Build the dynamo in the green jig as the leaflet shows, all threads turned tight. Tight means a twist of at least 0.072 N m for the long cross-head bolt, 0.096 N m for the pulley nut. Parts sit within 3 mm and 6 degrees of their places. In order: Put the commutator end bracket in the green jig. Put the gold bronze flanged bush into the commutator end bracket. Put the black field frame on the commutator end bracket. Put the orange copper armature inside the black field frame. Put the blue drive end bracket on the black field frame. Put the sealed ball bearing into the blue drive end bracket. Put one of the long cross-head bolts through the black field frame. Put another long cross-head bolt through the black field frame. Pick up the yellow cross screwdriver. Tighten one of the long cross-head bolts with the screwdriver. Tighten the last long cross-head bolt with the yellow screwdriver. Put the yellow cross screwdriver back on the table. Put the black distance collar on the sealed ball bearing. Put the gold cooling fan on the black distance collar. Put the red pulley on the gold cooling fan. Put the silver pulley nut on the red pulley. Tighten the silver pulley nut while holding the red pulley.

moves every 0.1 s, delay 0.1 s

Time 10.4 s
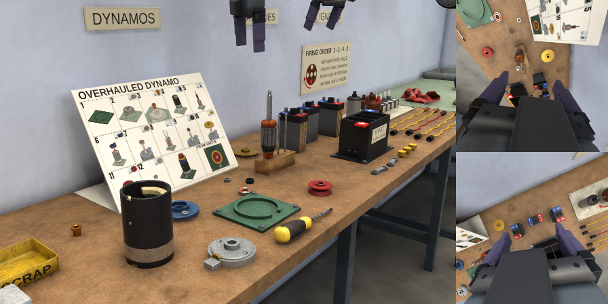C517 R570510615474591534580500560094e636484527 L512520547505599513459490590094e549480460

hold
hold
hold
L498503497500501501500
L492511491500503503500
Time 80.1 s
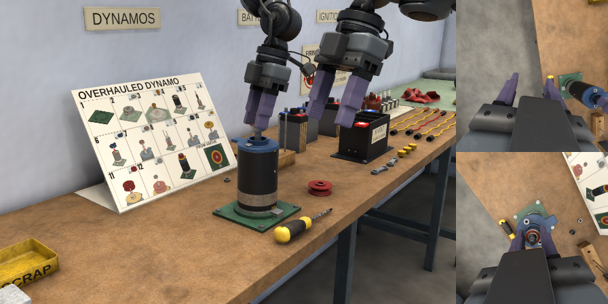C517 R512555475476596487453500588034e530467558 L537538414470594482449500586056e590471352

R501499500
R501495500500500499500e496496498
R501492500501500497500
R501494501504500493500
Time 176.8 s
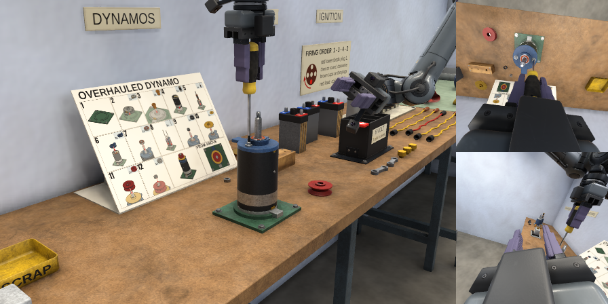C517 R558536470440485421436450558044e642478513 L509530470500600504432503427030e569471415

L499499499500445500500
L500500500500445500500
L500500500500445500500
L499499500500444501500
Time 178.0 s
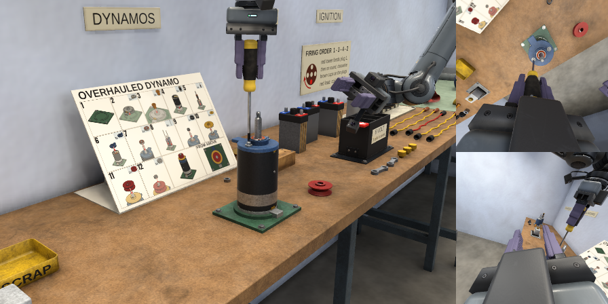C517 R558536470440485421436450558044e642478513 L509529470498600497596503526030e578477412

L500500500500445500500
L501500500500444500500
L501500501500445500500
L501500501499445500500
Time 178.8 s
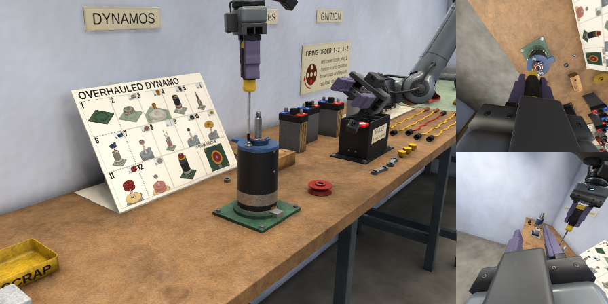C517 R558536470440485421436450558044e642478513 L509529469503600498472503596030e576474416

L500499501500444500500
L500499500500445500500
L500500501500445500500
L500500501499445500500e500496508
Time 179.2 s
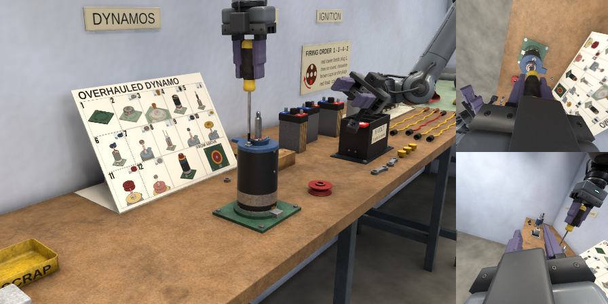C517 R558536470440485421436450558044e642478513 L509529470503600502405503532030e574469423

L500500500499445500500e502500501
L499500500500445500500e504503498
L499499501500445500500e504503498
L499500500500448500500e503502500
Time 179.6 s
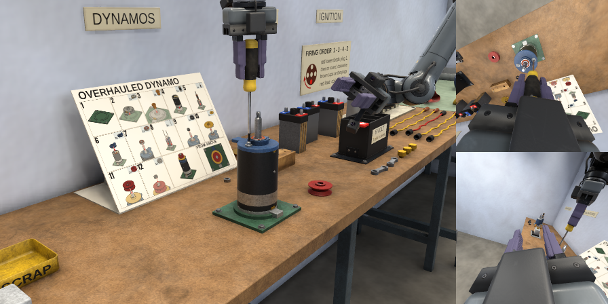C517 R558536470440485421436450558044e642478513 L509529470502600503413503450030e575470423

L499500500500468501500
L500500500500489500500
L500499500
L500499500500500500500
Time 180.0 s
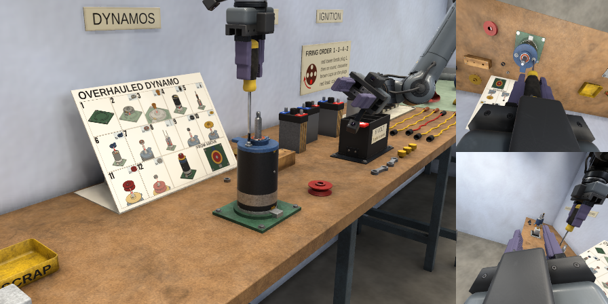C517 R558536470440485421436450558044e642478513 L509529470500600504439503421030e575470424

L500500500
hold
hold
L500501500500500501500
L500503500
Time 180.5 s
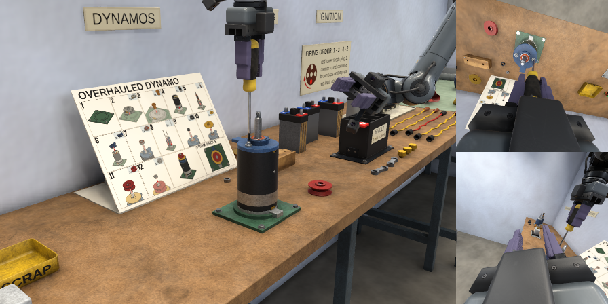C517 R558536470440485421436450558044e642478513 L509529470500600504439503421030e575470424

L500504501
L500504501500504500500
L500503500501524500500
L500504500501545500500
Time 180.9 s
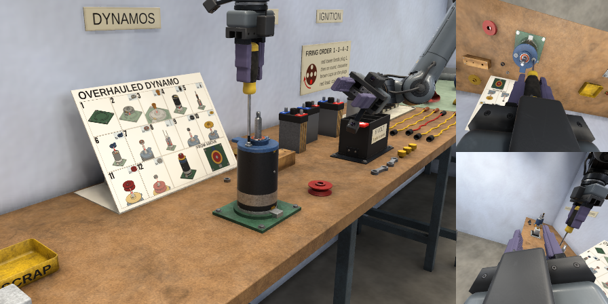C517 R558536470440485421436450558044e642478513 L509531470499600503433502425030e577471423

L501503500500555500500
L502503500500557501500
L502503499501557501500
L501503499501557500500
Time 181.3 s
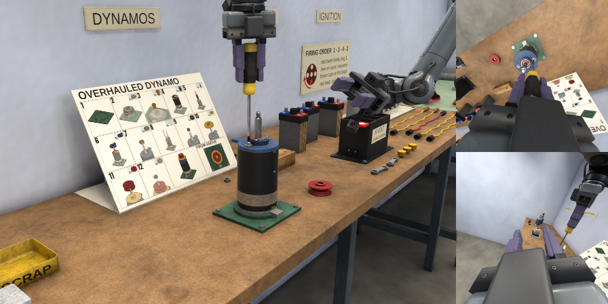C517 R558536470440485421436450558044e642478513 L509531470503600503400503498030e578474418

L501503499501557500500
L501503499500556501500
L501503499501556501500
L501503499501557500500
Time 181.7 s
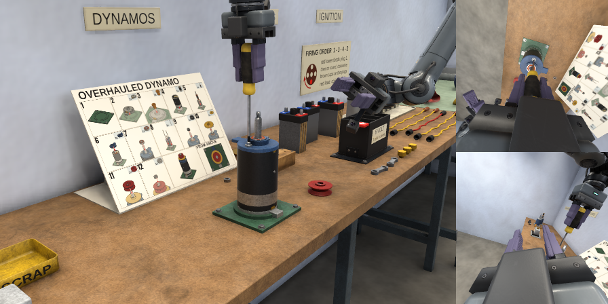C517 R558536470440485421436450558044e642478513 L509531470504600500433503574030e578475415

L501503499500557500500
L501503500500557500500
L500503499500557500500
L500503499500557500500
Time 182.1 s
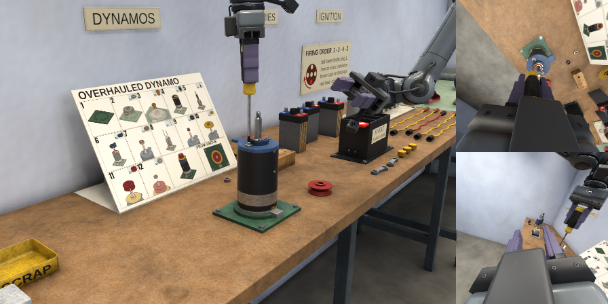C517 R558536470440485421436450558044e642478513 L509531470503600497512503599030e578475414

L500503499500557500500
L500503500500557500500
L500503500500557500500
L500503500500557500500
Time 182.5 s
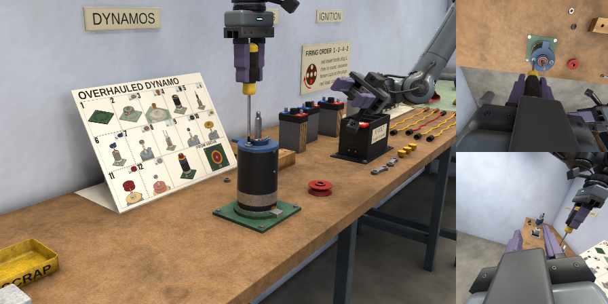C517 R558536470440485421436450558044e642478513 L509531470500600496583503555030e576475413

L500503500500557500500
L500503500500557500500e490495499
L500503500500557500500
L500503500500557500500
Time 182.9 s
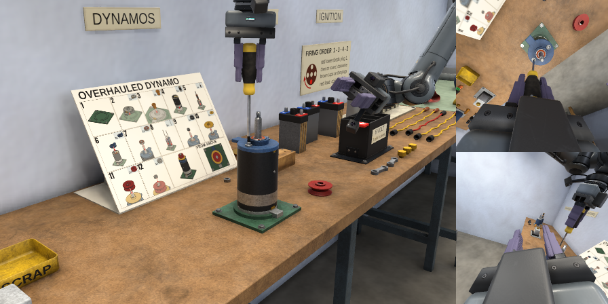C517 R558536470440485421436450558044e642478513 L509531470497600497599502483030e574474413

L501503500500557500500
L501503500500557501500
L501503500500557501500e487495495
L501503500500557500500e494498496
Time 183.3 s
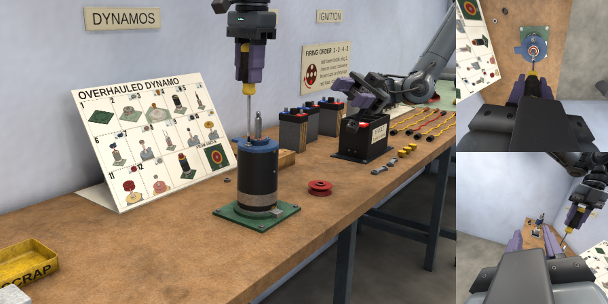C517 R558536470440485421436450558044e642478513 L509531470496600500551502414030e568470413

L501503500500557500500e500501497
L501503500500557501500e500501498
L502503500500557501500e501502499
L501503500500553501500e503502500
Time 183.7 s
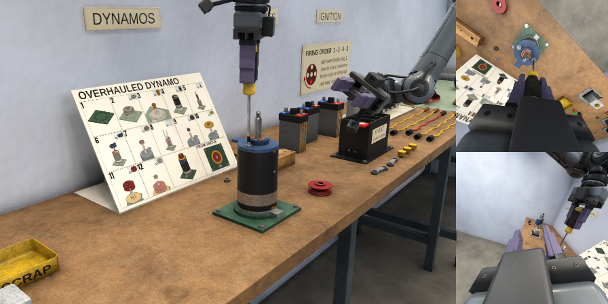C517 R558536470440485421436450558044e642478513 L509531470498600503468502405030e566470413

L501503499500533500500
hold
hold
hold
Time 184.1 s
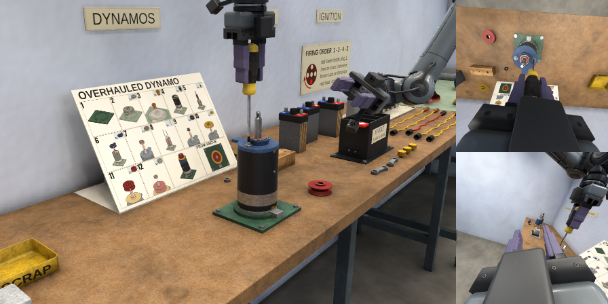C517 R558536470440485421436450558044e642478513 L509531470500600504426503432030e567469414

L501499499500496501500
L500496499500488501500
L499495500500470500500
L499497500500453500500
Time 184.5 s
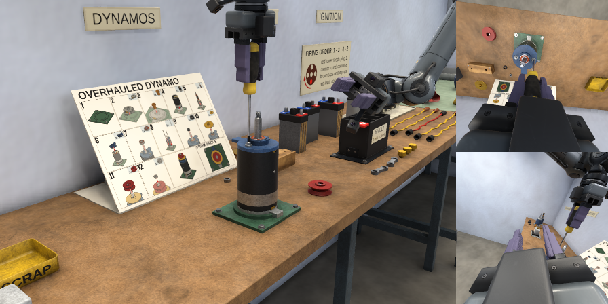C517 R558536470440485421436450558044e642478513 L509530470499600504432502427030e568470414

L500499500500445500500
L500500499500444500500
L499499499500445501500
L500499500500445501500
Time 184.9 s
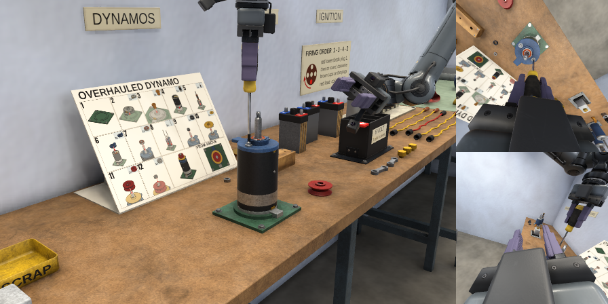C517 R558536470440485421436450558044e642478513 L509529470497600502503502400030e574474414

L500500499500445500500
L499500499500445500500
L500500499500445500500
L501500500500444500500
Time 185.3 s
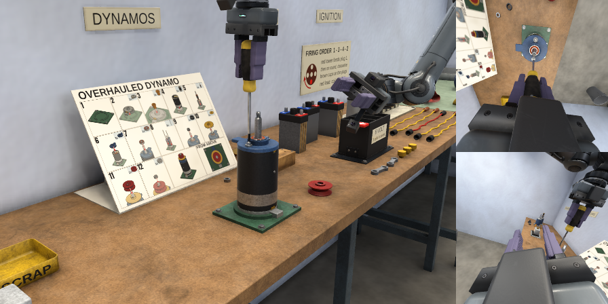C517 R558536470440485421436450558044e642478513 L509529470496600498583502445030e578476412

L500500500500444500500
L500499499499445500500
L500499499499445500500
L501500500500445501500
